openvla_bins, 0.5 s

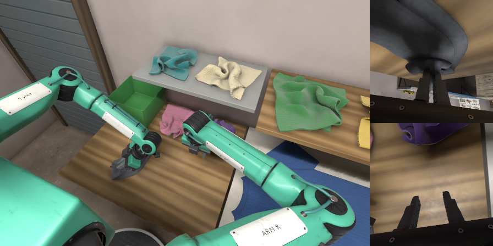R 55 120 799, 8 55 83, 90 32 -29, 41. L -282 185 864, -72 52 46, 10 73 -67, 7. Base. Camera 808, -1 -66 -75

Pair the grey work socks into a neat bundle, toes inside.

128 128 128 128 128 128 94 134 129 130 133 162 99 16 128 128 128
